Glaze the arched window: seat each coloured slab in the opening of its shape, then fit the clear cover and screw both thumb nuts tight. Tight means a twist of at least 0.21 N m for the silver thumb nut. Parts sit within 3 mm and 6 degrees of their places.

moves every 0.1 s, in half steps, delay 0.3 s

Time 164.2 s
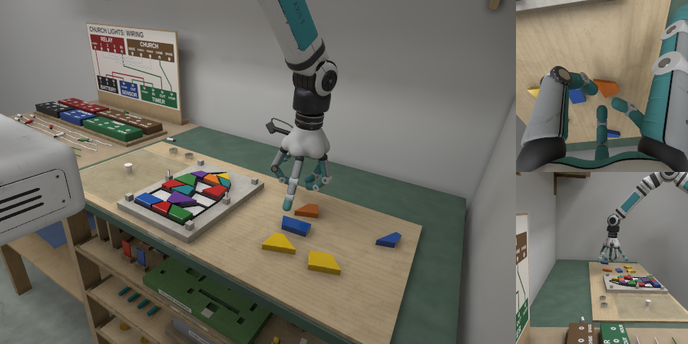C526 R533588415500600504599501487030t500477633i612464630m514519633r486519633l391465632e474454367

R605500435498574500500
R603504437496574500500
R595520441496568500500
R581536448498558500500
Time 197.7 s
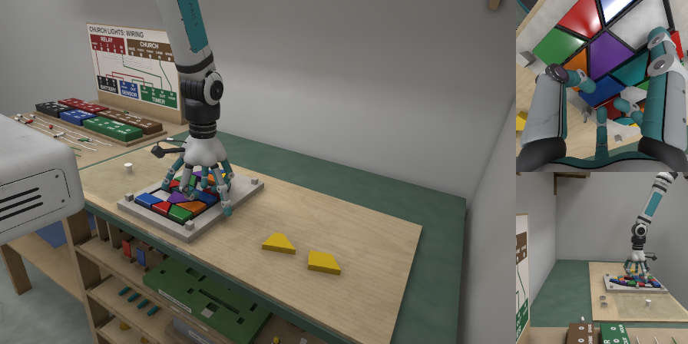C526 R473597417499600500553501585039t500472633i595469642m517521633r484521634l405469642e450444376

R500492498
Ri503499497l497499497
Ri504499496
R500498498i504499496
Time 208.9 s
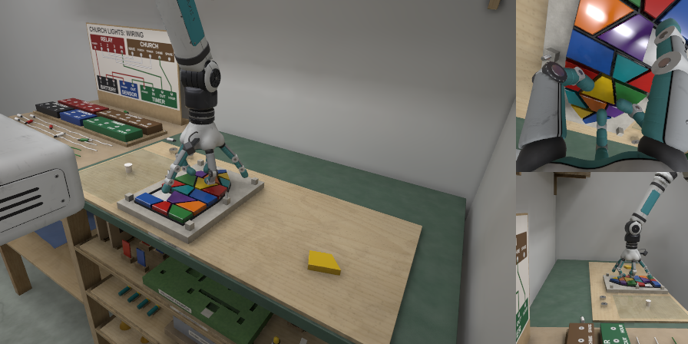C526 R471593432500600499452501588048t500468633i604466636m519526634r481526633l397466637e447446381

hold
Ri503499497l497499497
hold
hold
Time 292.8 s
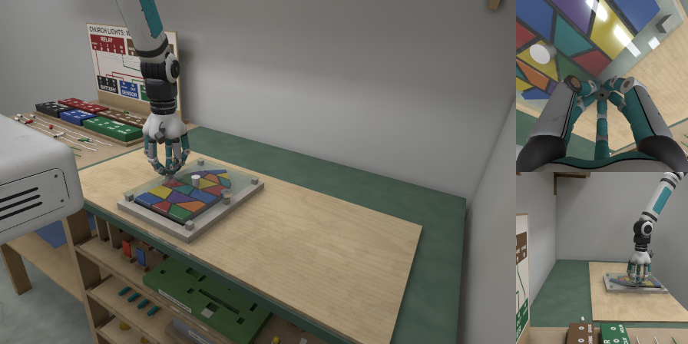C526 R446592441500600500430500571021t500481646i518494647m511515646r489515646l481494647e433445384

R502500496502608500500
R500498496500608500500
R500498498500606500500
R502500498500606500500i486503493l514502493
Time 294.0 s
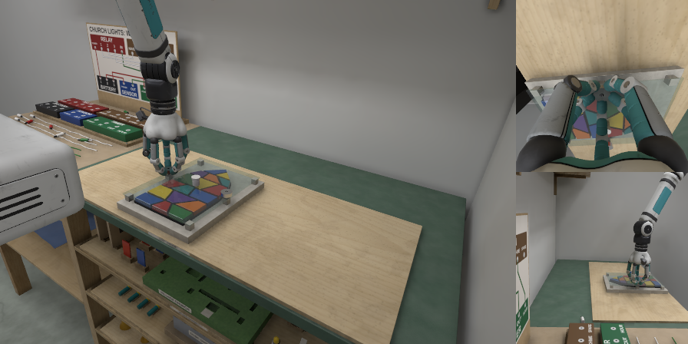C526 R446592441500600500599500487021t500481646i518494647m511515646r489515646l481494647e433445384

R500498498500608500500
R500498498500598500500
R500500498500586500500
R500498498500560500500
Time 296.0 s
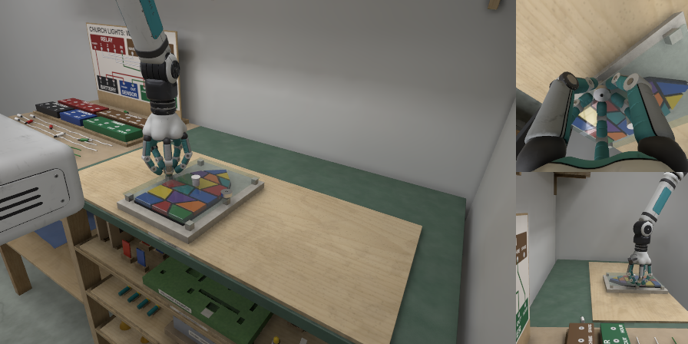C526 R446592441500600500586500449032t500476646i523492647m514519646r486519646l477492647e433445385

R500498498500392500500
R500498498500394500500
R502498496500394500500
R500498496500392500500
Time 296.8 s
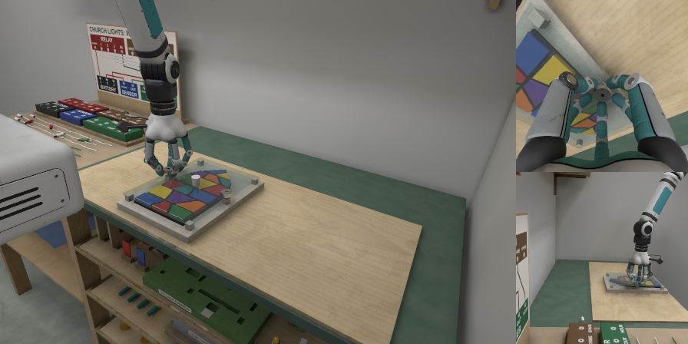C526 R446592441500600500549500587034t500476646i524492647m515520646r485520646l476492647e433445384

R500498498500392500500
R500498496500392500500
R500498496500394500500
R500498498500394500500
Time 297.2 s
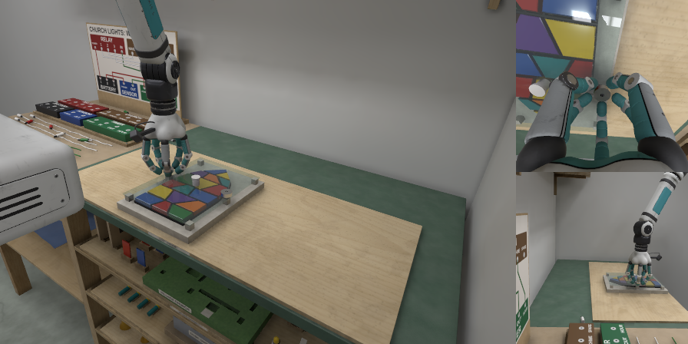C526 R446592441500600500472500596034t500476646i524492647m515520646r485520646l476492647e433445384

R500498498500392500500
R500498498500392500500
R502498496500394500500
R502498496500394500500
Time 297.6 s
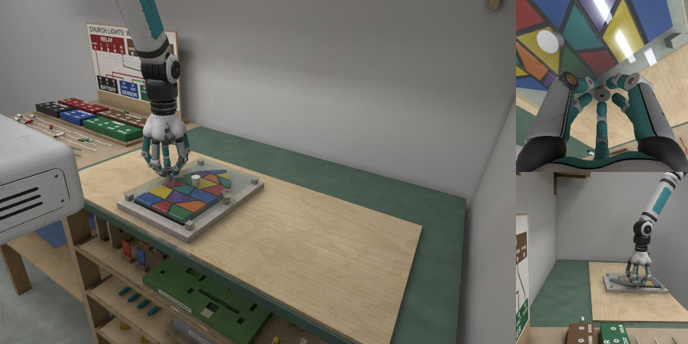C526 R446592441500600500412500547034t500476646i524492647m515520646r485520646l476492647e434445384

R500498498500392500500
R500498498502394500500
R500498498502404500500
R500496498500420500500
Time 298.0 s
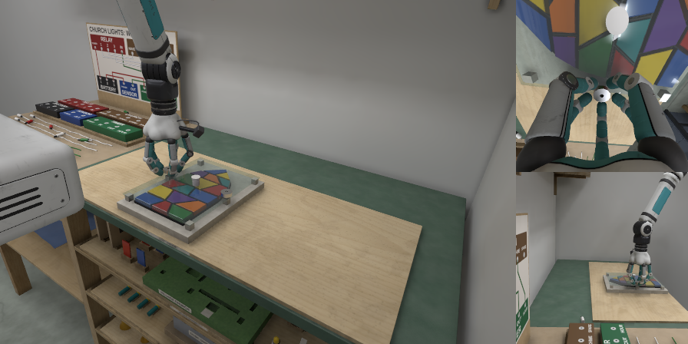C526 R446592441500600500405499469034t500476646i524492647m515520646r485520646l476492647e434445384

R500496498500450500500
hold
hold
R502498496500506500500i499500500l502501499
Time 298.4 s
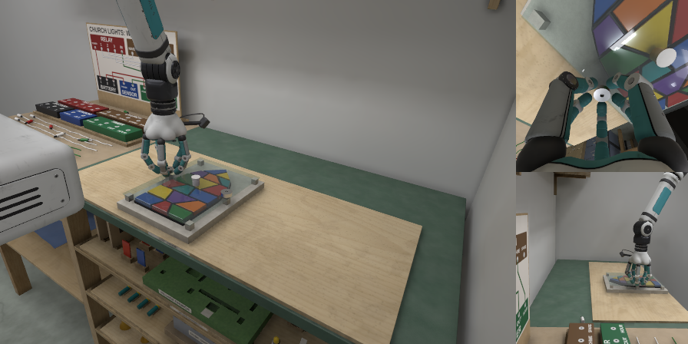C526 R446592441500600500448500415034t500476646i524492647m515520646r485520646l476492647e433445384

R502498496500510500500t500504500i496501500m498497500r503497500l505502499
R500498498500514500500t500507500i495502500m496494500r505494500l505502500
R500498498500518500500t500504500i495502500m494492500r506492500l504502500
R500498498500532500500t500505500i495502500m497496500r503496500l505501500
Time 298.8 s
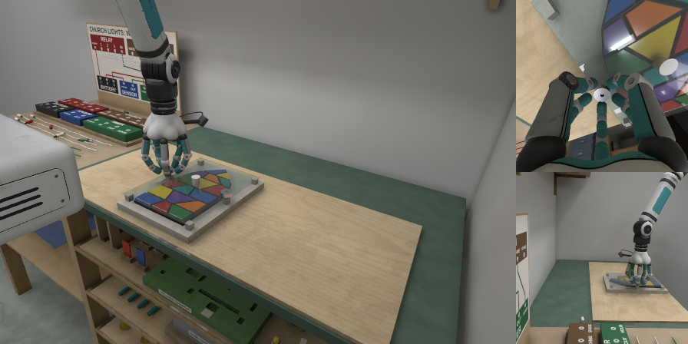C526 R446592441500600500454500411034t500476646i523492647m515520646r485520646l476492647e433445384

R500500498500550500500t500499500i499500500m500501500r499500500l505502500
R502500498502574500500t500503498i495502497m497497497r503495497l505501498
R502500496502594500500t500506496i490504494m493492494r506490494l508502495
R500500496500604500500t500509495i487505492m490488492r509488492l512502492
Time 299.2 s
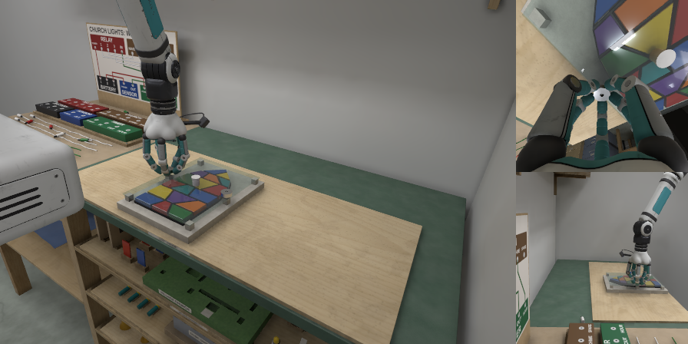C526 R446592441500600499444499417024t500480647i520493647m512515647r488516648l480494647e433445384

R500498498500606500500t500508496i488505493m491489493l512502493
R500498498500608500500m492490494
R500498498500608500500i489506494
R500498498500606500500
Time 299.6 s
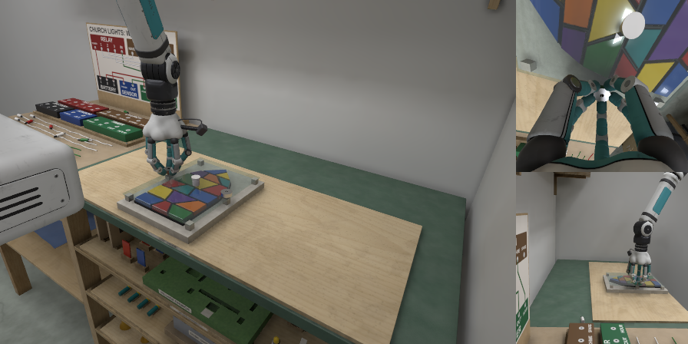C526 R446592441500600500404500472022t500481646i518493646m511515646r488515647l482495646e433445384

R500498498500606500500l512501494
R502498498500606500500
R502498498500606500500
R500498498502606500500
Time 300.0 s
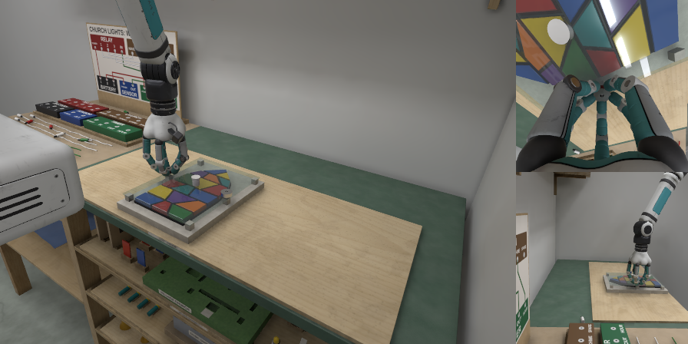C526 R446592441500600500413500549021t500481646i518493646m511515646r489515646l482495646e433445385

R500498498502608500500m491491494r510490494
R502498498500608500500
R502498498500606500500
R500498498500606500500
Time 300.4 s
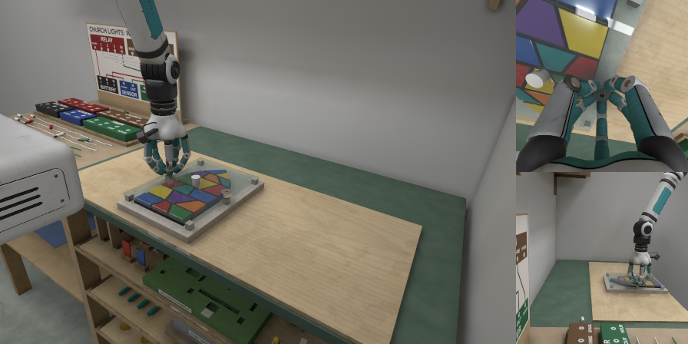C526 R446592441500600500464500593021t500481646i518493646m511515646r489515646l482495646e433445385

R500498498500606500500
R500498498500606500500
R500498498502606500500
R502498498502606500500
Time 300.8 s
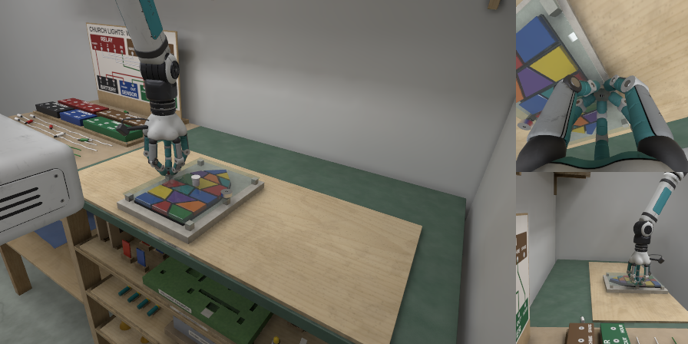C526 R446592441500600500550500586021t500481646i518493646m511515646r489515647l482495646e433445385

R502498498500606500500
R500498498500608500500
R500498498500608500500
R500498498500606500500t500507497i489507494r511491493l512501494
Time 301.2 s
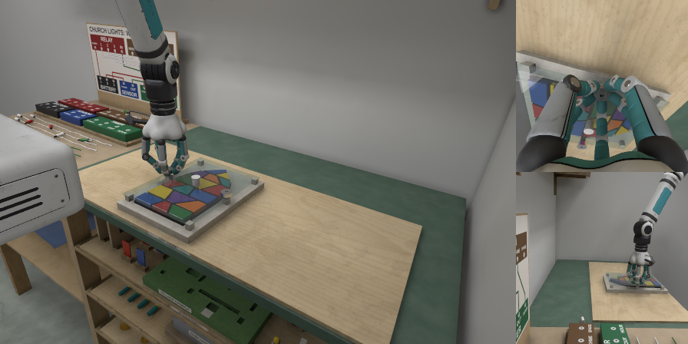C526 R446592441500600500597500525021t500481646i518493646m511515646r489515647l482494646e433445385

R502498498502606500500
R502498498502606500500
R500498498500606500500
R500498498500598500500
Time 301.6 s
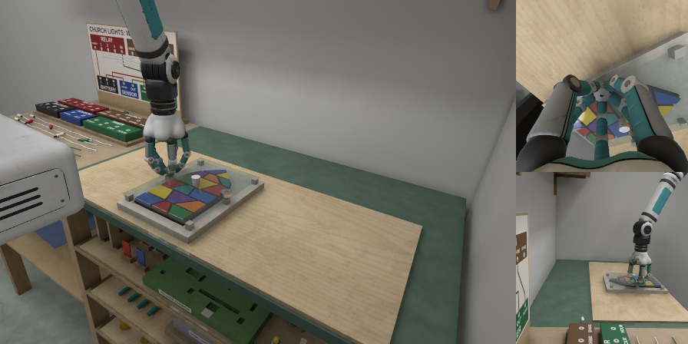C526 R446592441500600499590499457021t500481646i518493646m511515646r489515647l482495646e433446385

R502498498500586500500
R502498498500560500500
R500498498500526500500
hold
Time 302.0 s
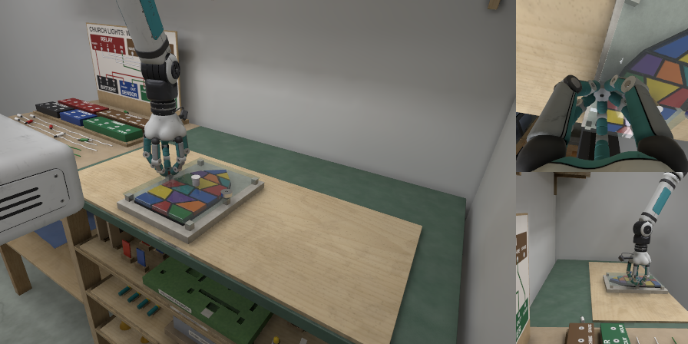C526 R446592441500600499526499403021t500481646i519494646m511515646r489515647l482495646e433446385

R502498496502500500500
hold
R500498498500500500500
hold
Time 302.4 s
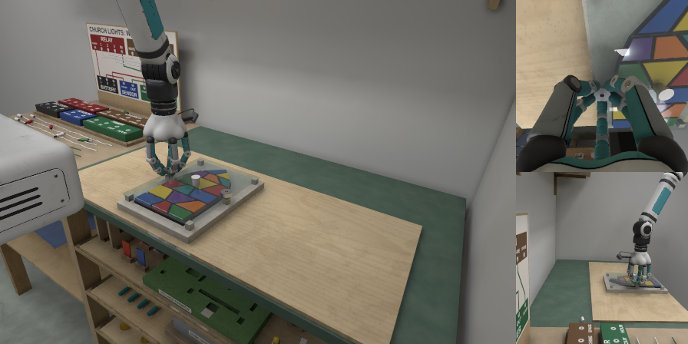C526 R446592441500600499499499400022t500481646i519494646m511515646r489515647l482495646e433446385

Rl511500495
R502498498500496500500t500503499i495503498m496496498r505495497l506500498
R502498498500492500500t500499500i500500501m500500501r500500501l500501500
R502498496500484500500i501500500m501500500r500501500l499500500
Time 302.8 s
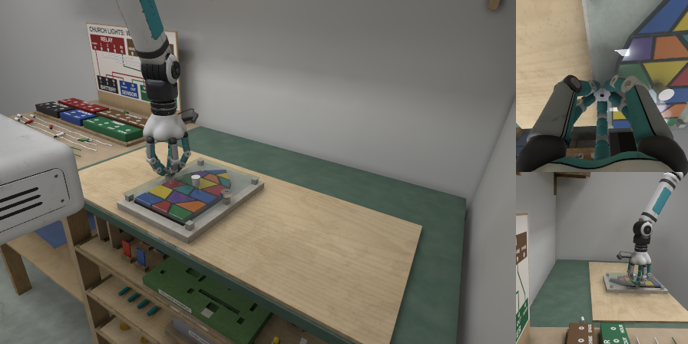C526 R446592441500600500499500400021t500481646i519494646m511515646r489515647l482495646e433446385

R500500496502474500500m501500499
R500500498502452500500t500499500i501500499m501501499r501501499l500500499
R500498498500428500500i502499499r500501499l499499499
R500498496500408500500t500496500i504499500m502503500r499503499l497499500
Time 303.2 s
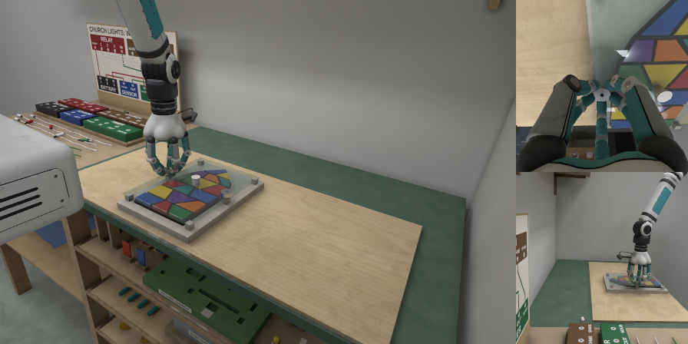C526 R446592441500600499506499400024t500480646i520494647m512516647r487516648l480494647e433445385

R500498496500398500500t500496499i503499500m502503499l497499500
R502498498500394500500t500498500m502502500
R502498498500392500500r498502500
R500498496500392500500r499501500
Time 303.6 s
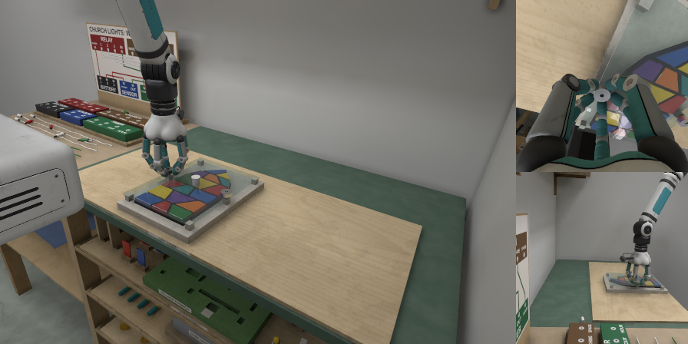C526 R446593441500600500553500415028t500478647i522493646m513518647r487518647l479493646e433445385

R500498496500394500500t500499500
R500498498500394500500t500499500l499499500
R502498498500392500500
R502498498500392500500
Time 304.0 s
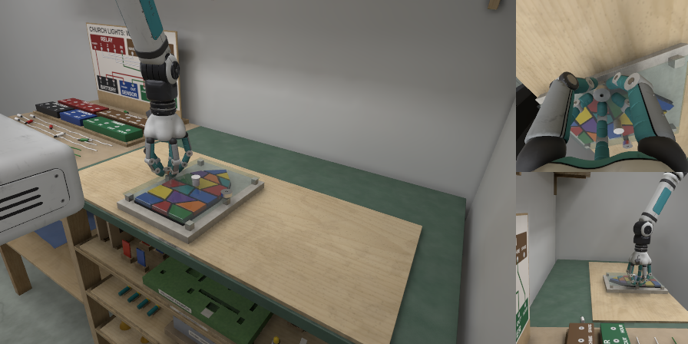C526 R446593441500600500598500478033t500476646i523493646m515520646r486520647l477493646e433445385

R500498498500392500500
R500498498500392500500
R500498496500394500500
R502498496500394500500
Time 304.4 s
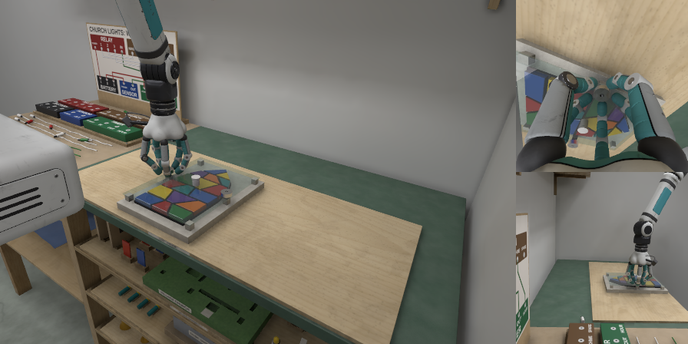C526 R446593441501600500589499546034t500475646i523493646m515520647r486520647l477492646e433445385

R500498498500392500500
R500498498500392500500
R500498498500392500500
R502498498500394500500
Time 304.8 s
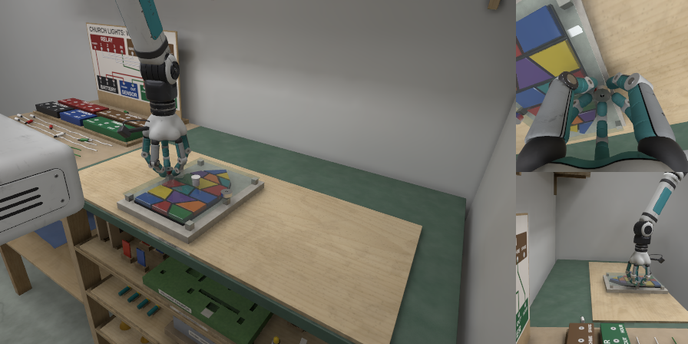C526 R446593441500600500529500596034t500475646i523493646m515520647r486520647l476492646e433445384

R500498498500394500500
R500498496500392500500
R500498496500392500500
R502498496500392500500
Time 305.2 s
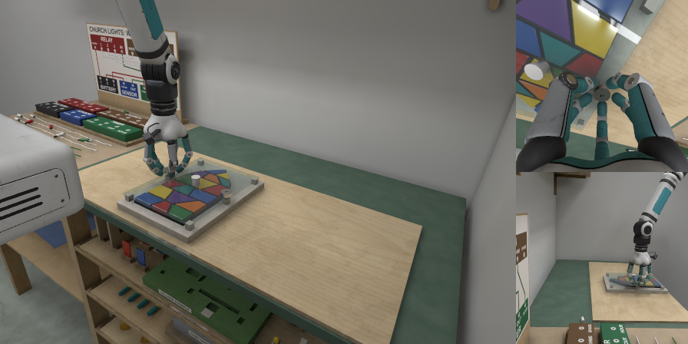C526 R446593441500600500443500582034t500475646i523493646m515520647r486520647l476492646e434445385

R500498498500392500500
R500498498500394500500
R500498498500394500500
R502498498502392500500
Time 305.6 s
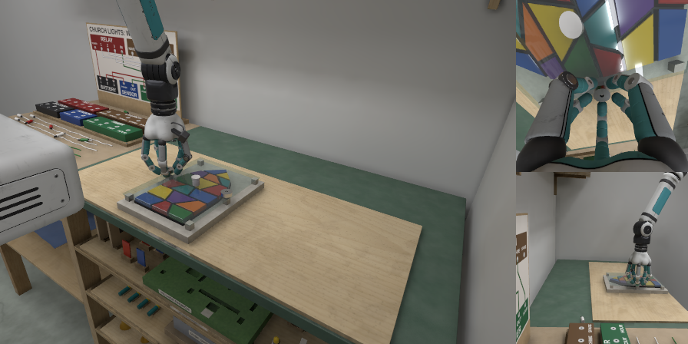C526 R446593441500600500401500516034t500475646i523493646m515520647r486520647l476492646e434445385

R500498498502398500500
R500498496500412500500
R500498496500438500500
R502498498500470500500
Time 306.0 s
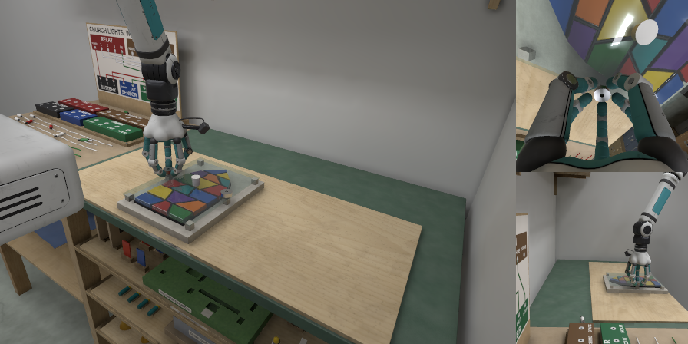C526 R446593441500600500420500440034t500475646i523493646m515520647r486520647l476492646e434446385

hold
hold
hold
R500498496500506500500t500503500i497501500m498498500r502497500l502501500
